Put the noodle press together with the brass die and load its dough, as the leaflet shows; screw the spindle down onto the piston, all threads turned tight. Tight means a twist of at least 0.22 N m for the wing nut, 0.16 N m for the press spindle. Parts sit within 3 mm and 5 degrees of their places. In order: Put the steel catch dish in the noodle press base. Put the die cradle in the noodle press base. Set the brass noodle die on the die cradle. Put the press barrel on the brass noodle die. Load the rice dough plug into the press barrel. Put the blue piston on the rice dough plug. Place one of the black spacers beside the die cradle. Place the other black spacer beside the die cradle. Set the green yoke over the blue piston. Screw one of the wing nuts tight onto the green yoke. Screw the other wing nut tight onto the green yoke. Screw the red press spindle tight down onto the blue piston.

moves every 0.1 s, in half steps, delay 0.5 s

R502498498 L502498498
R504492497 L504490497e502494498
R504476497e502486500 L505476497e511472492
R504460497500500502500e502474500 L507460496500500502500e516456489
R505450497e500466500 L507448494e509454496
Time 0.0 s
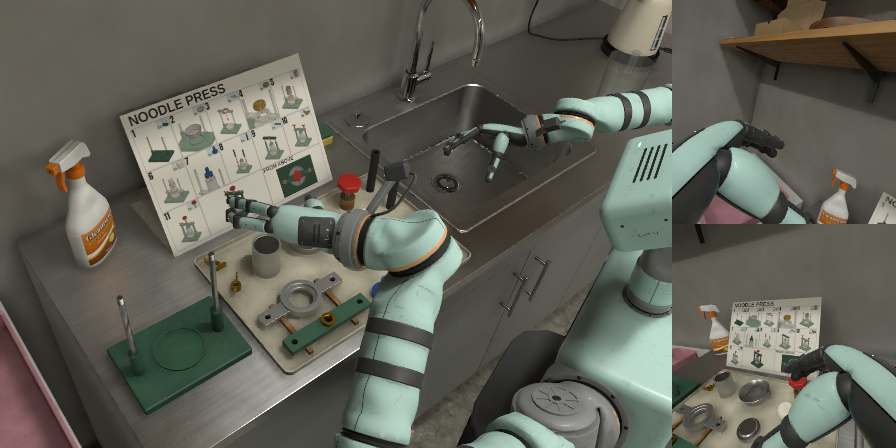C546 R581689475439560448433497574080t513490603i518589604m503590605e696664493 L495637386460544580592518536081t513510603i518411604m503411605e524665299

R504450499e500456498 L504452497e506456499
R502458500e499450496 L502460500e505458497
R500462500e499446494 L500462498e505460497
R500462500e499444494 L498462498e505460497
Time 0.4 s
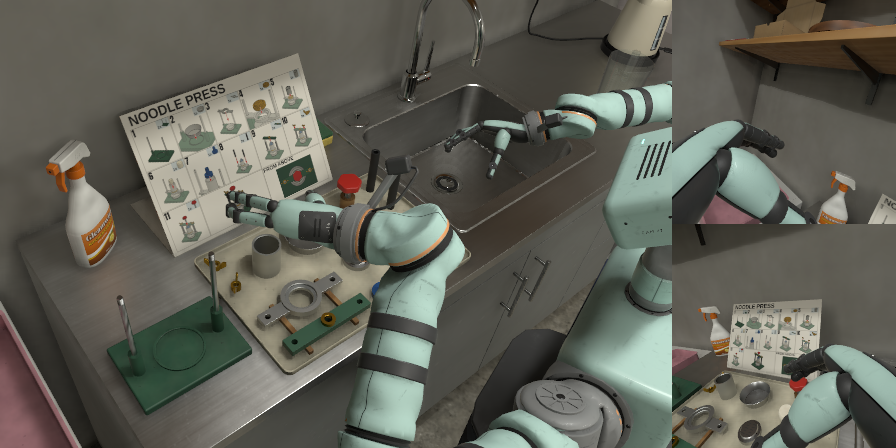C546 R581684474439559448433496574080t513490603i518589604m503590605e697661493 L495632386460544580592519536081t513510603i518411604m503411605e526659298

R502462500e499444494 L500462500e506458499
R502460500e498438492 L500462500e506458499
R502468500e496430489 L500468500e505460495
R500484500e494444491 L500484500500500498500e505474495
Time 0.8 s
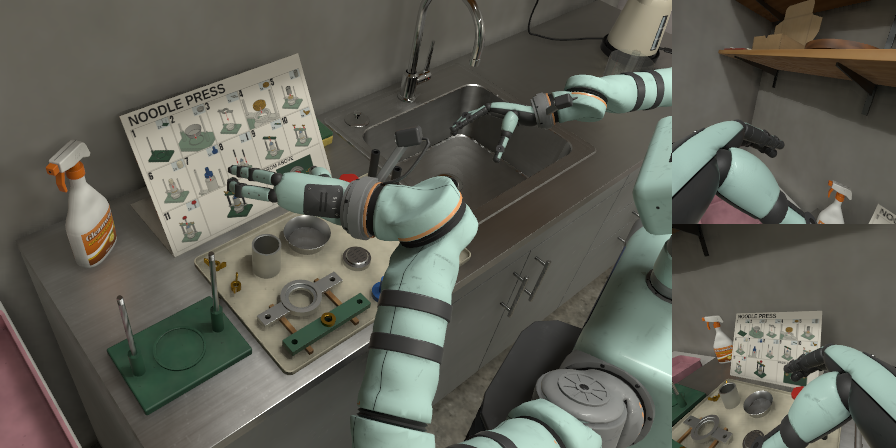C546 R581674474439559448433496574080t513490603i518589604m503590605e697651492 L495622386460544581592519535081t513510603i518411604m503411605e528649297

R500494500500500498500 L500496500
L500500500
hold
hold
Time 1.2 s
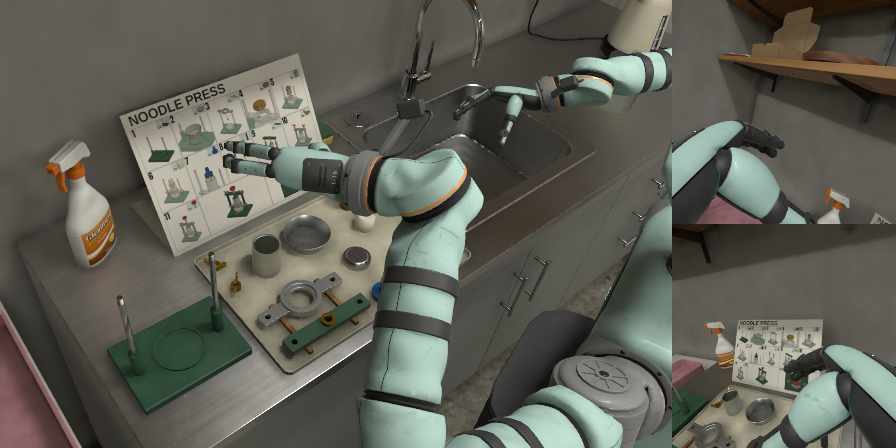C546 R581667474439559448433496574080t513490603i518589604m503590605e697641491 L495615386460544580592519536081t513510603i518411604m503411605e529642297

hold
B504499494
B512495479
B522490462
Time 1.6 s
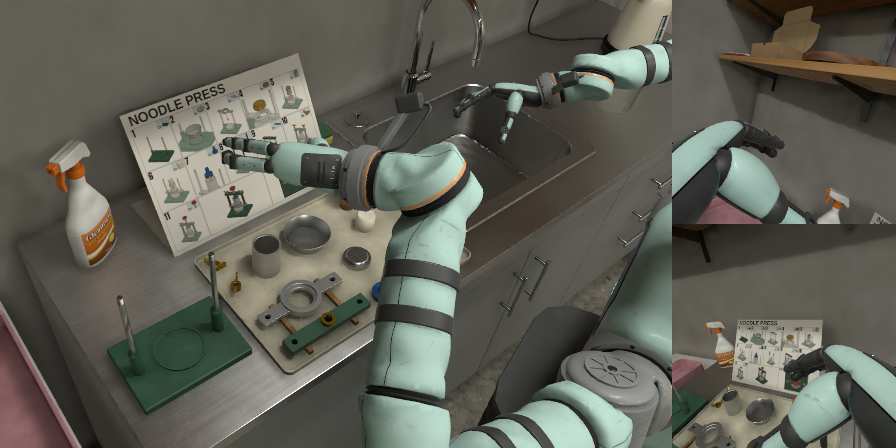C546 R581667475440560447433497574080t513490603i518589604m503590605e696634490 L494615386460544580592518535081t513510603i518411604m503411605e529639297

B528487451
B530486449
B526488456
B517493471
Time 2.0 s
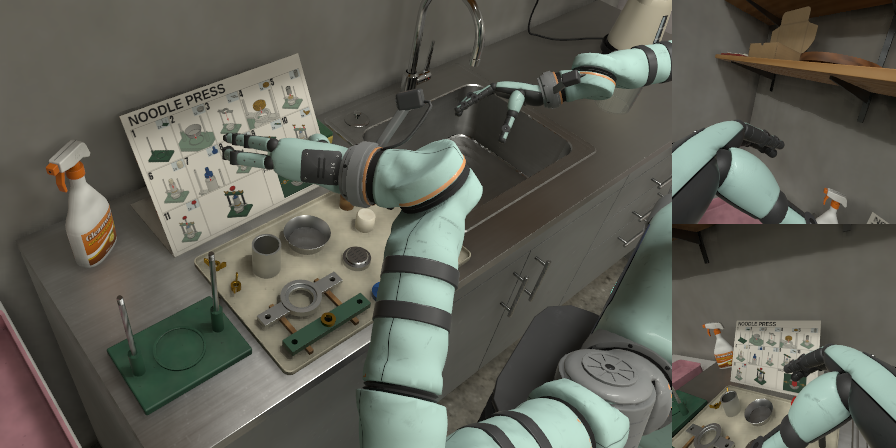C546 R582666476438560449434497575080t513490603i518589604m503590605e696634490 L495614388461544581592518534081t513510603i518411604m503411605e528639298

R510490481502500502500 B507497488
hold
hold
hold
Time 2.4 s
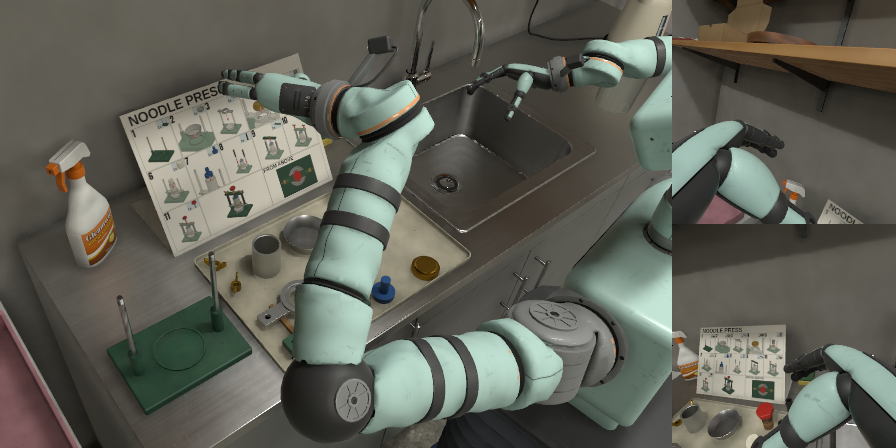C546 R590667496432560458446498584080t513490603i518589604m503590605e705634491 L490615423474545586596518520081t513510603i518411604m503411605e512639324

hold
hold
R500500508
hold
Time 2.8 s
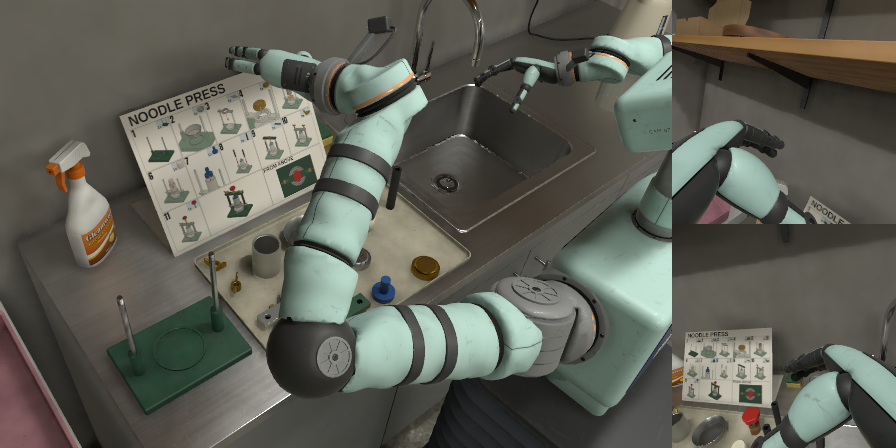C546 R594666498430559461449496586080t513490603i518589604m503590605e710635492 L492614428476544587597519517081t513510603i518411604m503411605e508639333

hold
hold
Li500499500
Lt500504499i500495498m500498499
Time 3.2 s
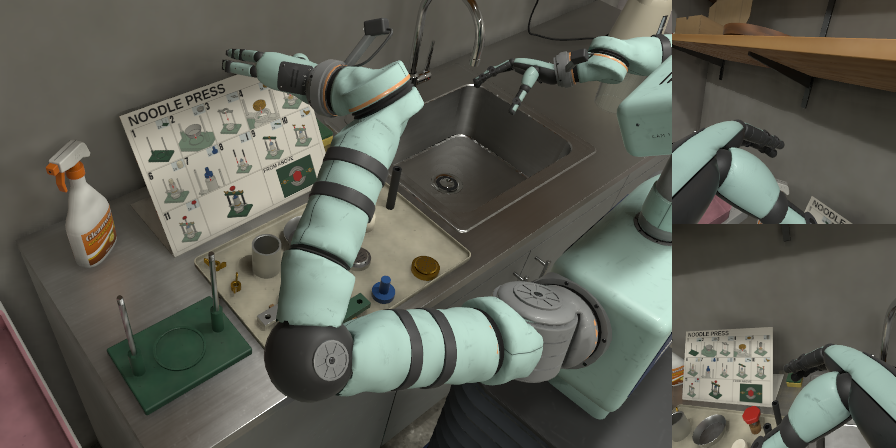C546 R592667500430560460449497586080t513490603i518589604m503590605e709634491 L490615430477545586597518517081t513510603i518411604m503411605e507639334

Lt499511495i500488494m500491496
Lt500517490i500483489m500486491
Lt500517488i500484488m500485489
Lt499511490i500488491m500490492
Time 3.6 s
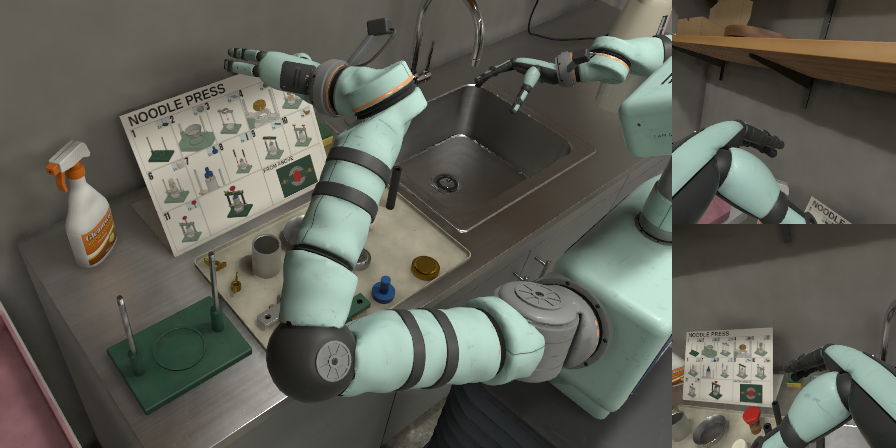C546 R593666498430560461449497586080t513490603i518589604m503590605e709634491 L491614429476544587597518517081t513510603i518411604m503411605e508639334

Lt499506494i500495494m500491493
L502498498t498502497i500497496
Lt501501498
L500502502498500500500t501499501i500501500m500501501
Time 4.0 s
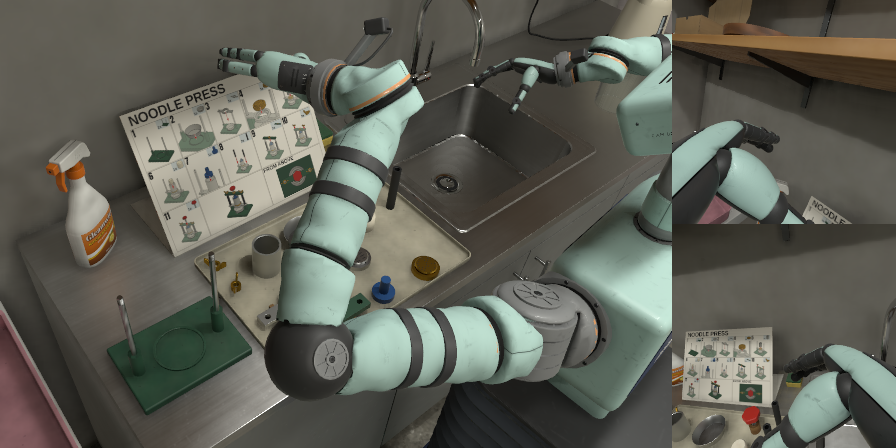C546 R593667499430560460449497586080t513490603i518589604m503590605e709634491 L491615430477544587597518517081t512523597i518400599m503401600e508639334

R502498500 L499514513493504504500i500501501
L496528521489506504500t501497503i500503503m500504503
R504496499 L495538527485506507500i500502501m500501500
R504496501500502500500 L494544532483508508500t501500500i500501501m500501501
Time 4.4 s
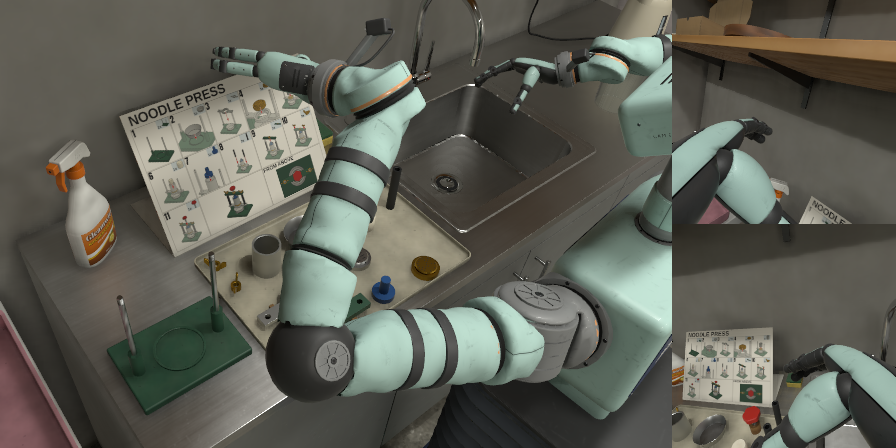C546 R593666499430560460449497586080t513490603i518589604m503590605e709634491 L491615429477544587597518517081t511531589i518391591m503390591e508639334

R505498503 L495546534483510508500t500497503i500505504m500505504
R506498501 L496546531481508508500t500497503i500504503m500504504
R507498503500502500500 L498548531481508508500t500496503i500505504m500505504
R507496505 L500548531483510508500t500494504i500505504m500505504
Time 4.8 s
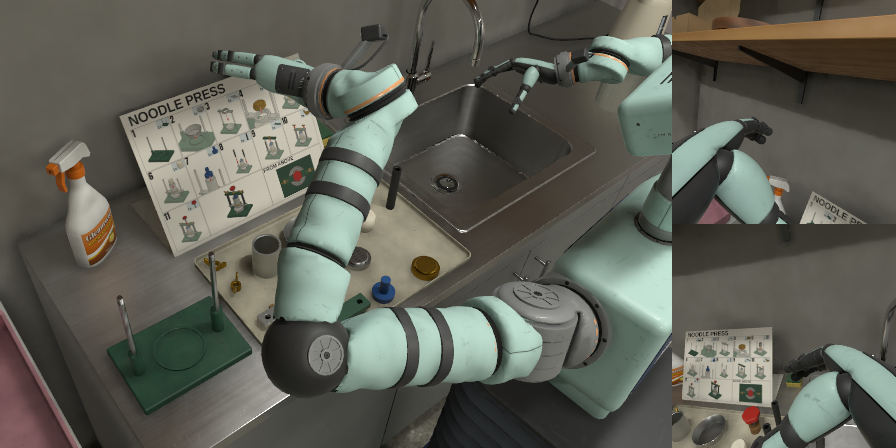C546 R593667499430560460449497586080t513490603i518589604m503590605e709634491 L490620433478549584597522513081t513529591i518392592m503392593e506640336

R507496505500502500500 L500548529483510508500t500492505m500505503
R509498504500504500500 L501550526483508508500t500491506i500506504m500505504
R509498504500504500500 L503550526485508505500i500506504m500506503
R509496504500504500500 L503552526485510505500t500494504i500507504m500505503
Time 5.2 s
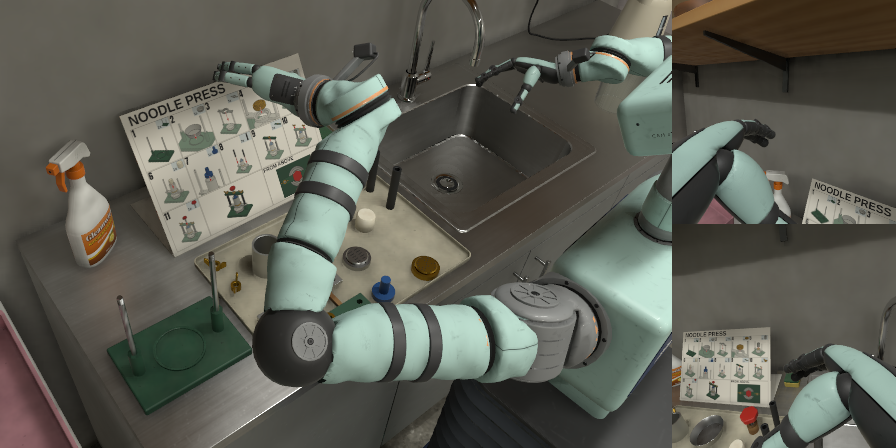C546 R594667500430560461450497587080t513490603i518589604m503590605e710636492 L489633441480561577595530501081t513526594i518397595m503396597e503646343

R509496506 L505552524485510507500i500506503m500506503
R511498506500504500500 L504550522485510507500t500493501i500511504m500508503
R511498506500504500500 L507550523485510507500t500501499i500503502m500502501
R512496508502504500500 L511552522485510507500t500495502i500503502m500504502
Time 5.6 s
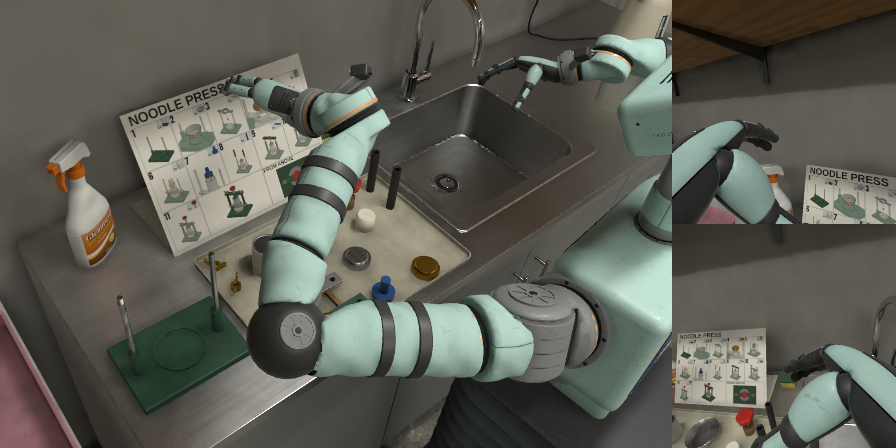C546 R595667502429560463452497588080t513490603i518589604m503590605e711639492 L489643447481568571594534492081t513518600i518402600m503402601e502649347

R512496508500504500500 L512552520485510507500t500499501i500502501m500503501
R511498506500504500500 L512552518487510505500t500494502m500504501
R512498508500504500500 L512550518487510505500t500497501i500505501m500505500
R512496508500504500500 L513552516487510507500t500494501i500503500m500504500
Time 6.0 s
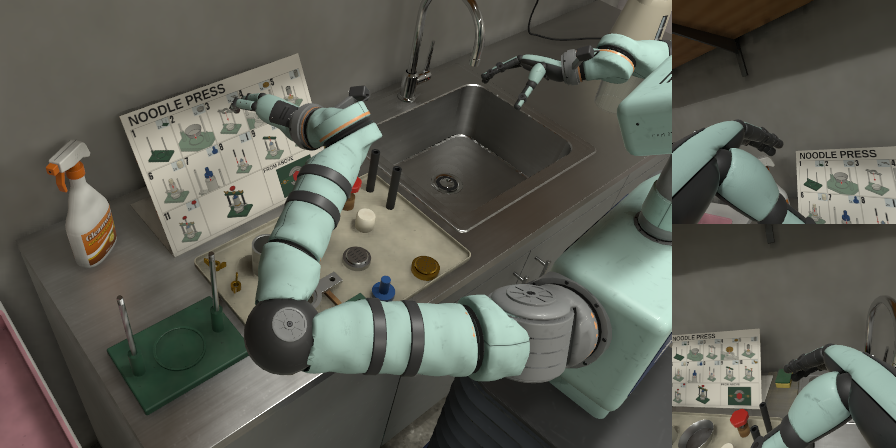C546 R597667503428560465454497589080t513490603i518589604m503590605e713644492 L489656453483575564591537480081t513511603i518412604m503410604e500654351

R511496506500504500500 L515552515487510507500t500494501i500502500m500505500
R511498506500504500500 L517550515487510507500t500494500i500503499m500505500
R511498506500504500500 L519550514487512507500t500496500i500503499m500505500
R509496506502504500500 L521550512487512505500t500497500i500504499m500505500
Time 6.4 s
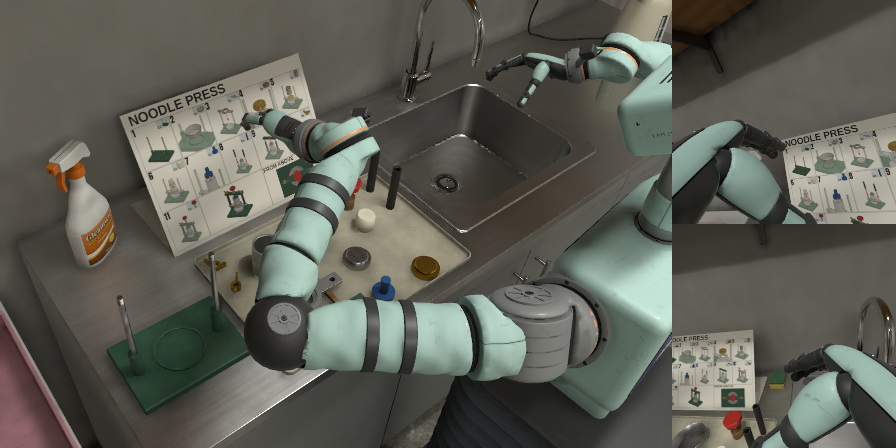C546 R599667506427560467457497590080t513490603i518589604m503590605e715648492 L492668458484581556587539469081t513508604i518414605m503413605e500660355

R509496506502504500500 L520548510487510505500t500496500i500499499m500505500e501514516
R511496504500504500500 L520548510489510506500t500496500i500501499m500505500e501514516
R511498504500504500500 L522548510489510506500t500496500i500502500m500505500
R509498504500504500500 L524546509489510504500t500496500i500506500m500505500
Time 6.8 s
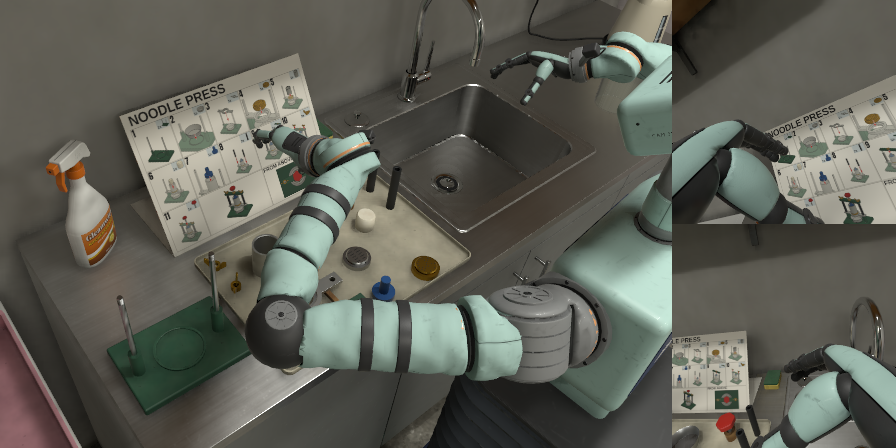C546 R602667508426560470460497592080t513490603i518589604m503590605e717653492 L496682462483586548581540457067t513501605i517422607m503420605e500667360

R509496504 L526546509489510504500t500496500i500504500m500505500
R509496502500502500500 L526546507489510506500t500493500i500507500m500505500
R506498501 L528544506489510506500t500496500i500503500m500505500
R506498501500502500500 L530542506491512504500t500494500i500504500m500505500
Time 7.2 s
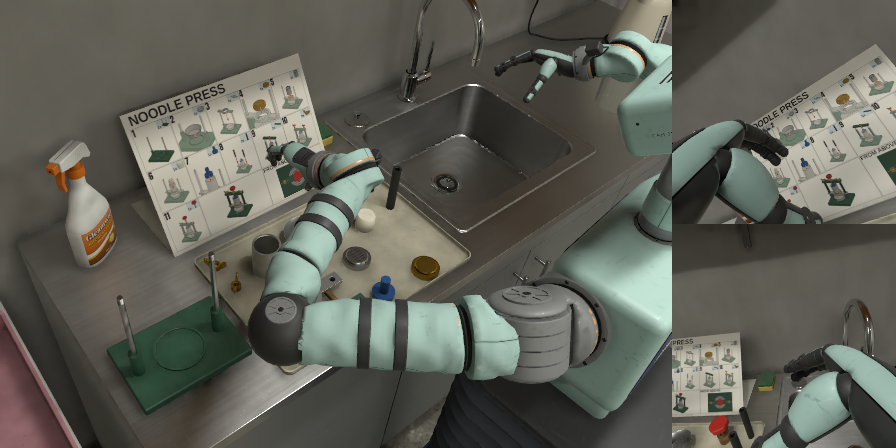C546 R604667510425560472463497593080t513490603i518589604m503590605e718656491 L501694465482590541575539447059t513497605i517424605m504426605e500671364

R506496501500504500500 L527542505491510504500i500504500m500505500
R504496501 L529542502491510506500t500493500i500505500m500505500
R504498499 L531546504491510506500t500496500i501505500m500505500e508518517
R504498499 L529556502491510504500t500496500i501506500m500505500
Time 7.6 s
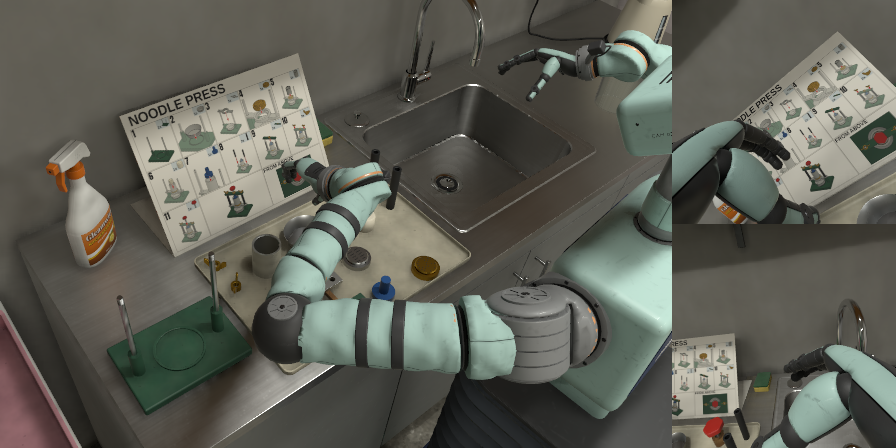C546 R606667511424560473465497594080t513490603i518589604m503590605e719658491 L506705467481592534569537438047t513491605i517431606m504431605e501676368

L521572502493508504500t500496500i500506500
R502496498 L512580500t500496500
L505564497t500496499i500504499m500502499
L503546495500502500500t500499500i500501500m500501500e506518501
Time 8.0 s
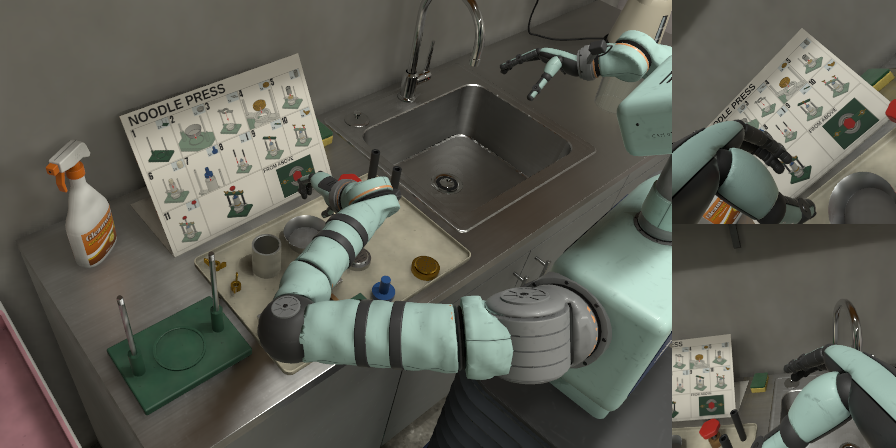C546 R607667512424560475466497594080t513490603i518589604m503590605e719659490 L512714468480593529563535431038t513486605i517435606m504437605e502680370

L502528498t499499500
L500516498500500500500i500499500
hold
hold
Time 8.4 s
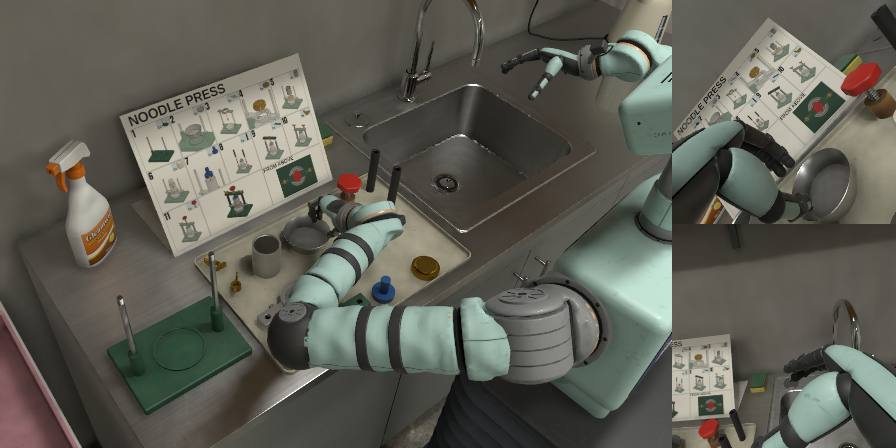C546 R607667512424560475466497594080t513490603i518589604m503590605e720659490 L516731468479594526559533427028t513482605i518441606m504441605e505688373

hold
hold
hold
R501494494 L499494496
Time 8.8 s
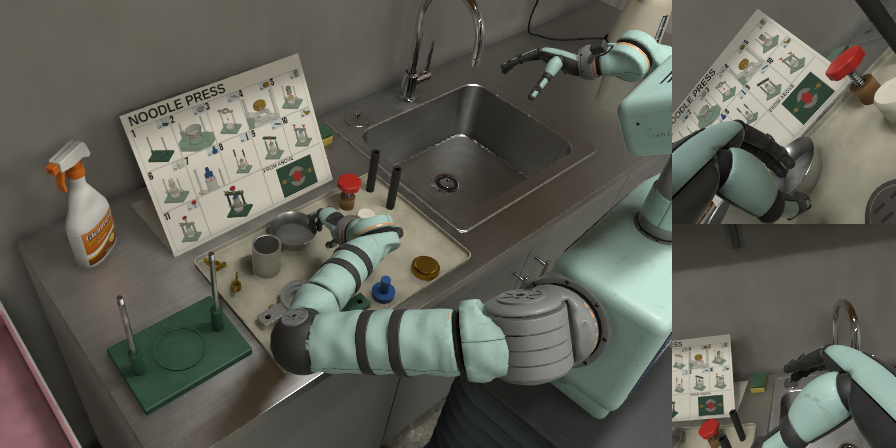C546 R607667512424560475466497594080t513490603i518589604m503590605e720659490 L516737468479594526559533426026t513480605i518442605m504442605e506691373

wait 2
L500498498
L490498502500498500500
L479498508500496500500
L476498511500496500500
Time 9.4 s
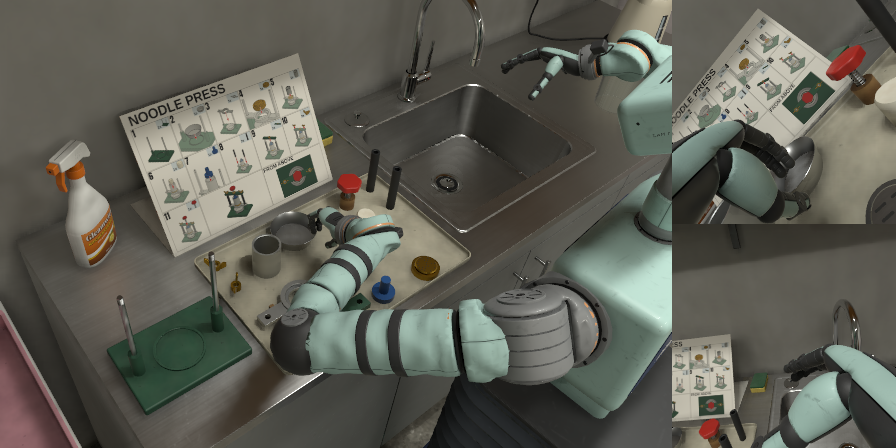C546 R607666512424560475466497594080t513490603i518589604m503590605e720659490 L516736468479594526559533426026t512480605i518441605m504442605e506691373

L477500509500496500500
L483498506
L488498502502498500500
L492498500
L498496498500500500500
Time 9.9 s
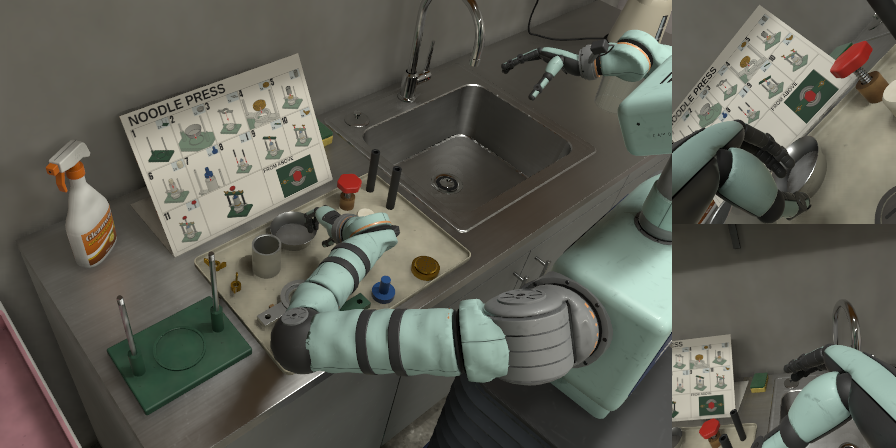C546 R607666512424560475466497594080t513490603i518589604m503590605e720659490 L513737470479594525560533427026t512480605i518441605m504442605e506690374

hold
hold
L500510498t500497500i500502500m500502500
L500522498t501495499
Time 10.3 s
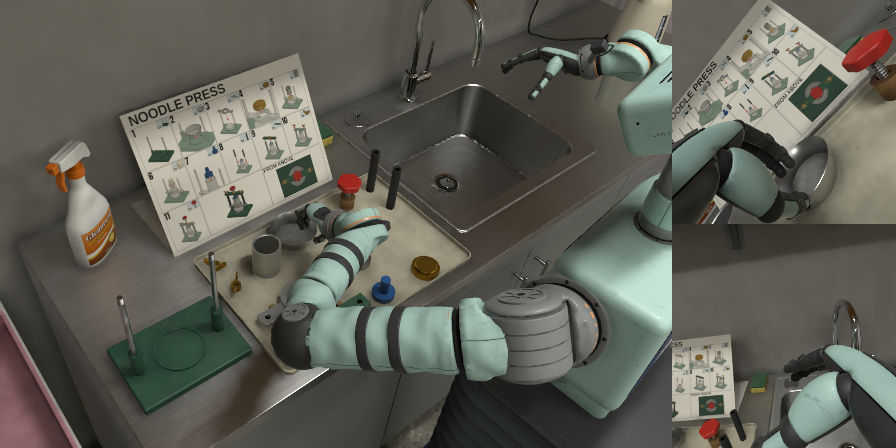C546 R607666512424560475466497594080t513490603i518589604m503590605e720659490 L510737472479594525562533428026t512480605i518441605m504442605e507690374

L502528498t502484496i500509498m500505498
L501530496t500496500i500504500m500504500e505510503
L499524496t500496499i500503499m500502499
L500516498t501490497i499507498m500505499
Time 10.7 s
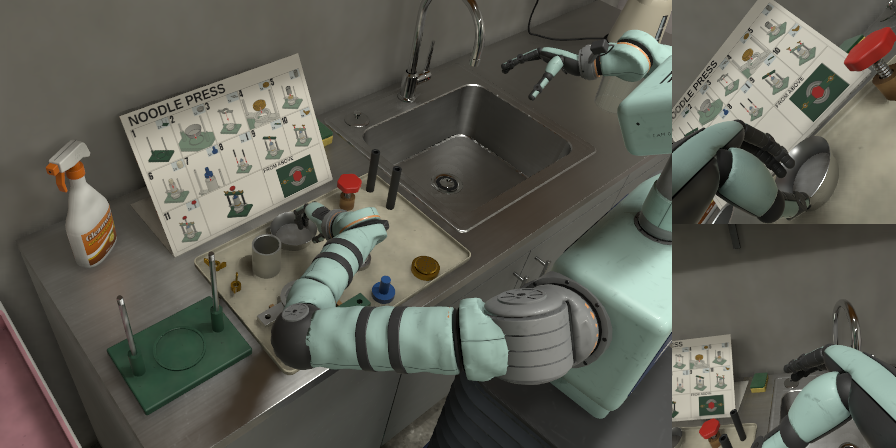C546 R607666512424560475466497594080t513490603i518589604m503590605e720659490 L509737472479594525562533428026t512480605i518441605m504442605e506690375

L502506498t500502500i500499500m499500500
Lt500494498i500504499m500502499
Lt500495499i500504500m500502500
Lt499504502i500498501m500501501
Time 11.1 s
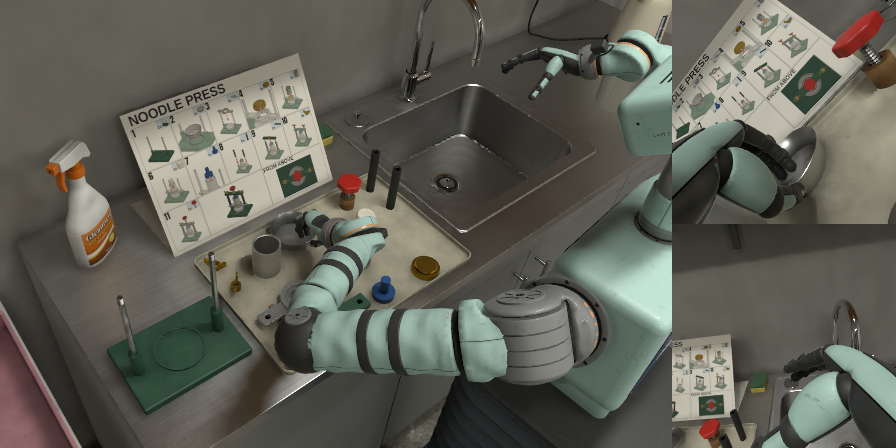C546 R607666512424560475466497594080t513490603i518589604m503590605e720659490 L509744472479594525562533428012t513471603i518447605m504446605e508693375

L500498498t499509503i500496502m500502502
Li500495501m500503501
Lm500505500
Lm500506500
